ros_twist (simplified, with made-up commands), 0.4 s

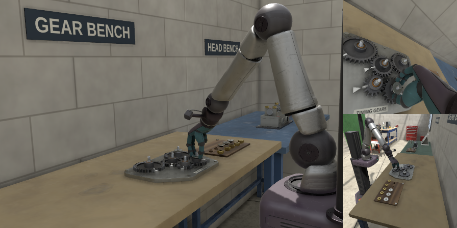R 514 -127 904, 0 0 -100, 92 -40 0, 31, tips 16 22 125, 25 69 126, 6 68 126, -10 43 56, -22 42 51. Base. Camera -191 924 1241, 61 -78 -14, -79 -61 -3

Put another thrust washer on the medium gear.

twist: {linear: {x: 0.020, y: -0.088, z: 0.067}, angular: {x: 0.00, y: 0.00, z: 0.00}}
gripper: {position: 0.044}
thumb: {thumb_x: 0.000, thumb_y: -0.011, thumb_z: 0.000}
index: {index_x: -0.001, index_y: 0.017, index_z: 0.000}
middle: {middle_x: 0.000, middle_y: 0.017, middle_z: 0.000}
ring: {ring_x: 0.001, ring_y: -0.003, ring_z: 0.015}
little: {little_x: 0.000, little_y: -0.004, little_z: 0.008}
cmd_vel: {linear: {x: 0.000, y: 0.000}, angular: {z: 0.000}}
